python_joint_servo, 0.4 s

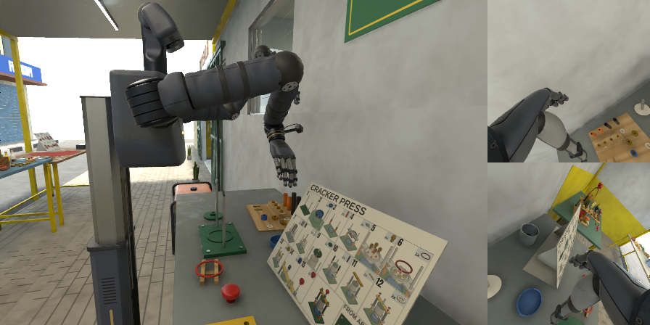R joints 106 7 -116 96 -82 102 -11, 472 -75 262, 0 0 -100, 6 -100 0, 96, tips 15 -12 123, 21 106 124, 4 106 125, -13 107 122, -28 104 102. L joints 88 34 -39 96 57 -115 39, 567 217 544, 0 0 -100, -100 0 0, 96, tips 15 12 123, 21 -106 124, 4 -106 125, -13 -107 122, -28 -104 102. Torso joints 849. Base. Camera 162 -871 466, 20 97 -17, 98 -20 1
right.servo_j([1.853, 0.124, -2.033, 1.667, -1.435, 1.773, -0.194])
right.gripper.move(0.096)
right.move_thumb(0.015, -0.012, 0.123)
right.move_index(0.021, 0.106, 0.124)
right.move_middle(0.004, 0.106, 0.125)
right.move_ring(-0.013, 0.107, 0.122)
right.move_little(-0.028, 0.104, 0.102)
left.servo_j([1.527, 0.597, -0.684, 1.669, 1.003, -2.006, 0.687])
left.gripper.move(0.096)
left.move_thumb(0.015, 0.012, 0.123)
left.move_index(0.021, -0.106, 0.124)
left.move_middle(0.004, -0.106, 0.125)
left.move_ring(-0.013, -0.107, 0.122)
left.move_little(-0.028, -0.104, 0.102)
torso.move(0.849)
base.move(0.000, 0.000, 0.000)

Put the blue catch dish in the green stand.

right.servo_j([1.677, 0.023, -2.078, 1.457, -1.411, 1.733, -0.029])
left.servo_j([1.527, 0.596, -0.684, 1.669, 1.003, -2.007, 0.688])
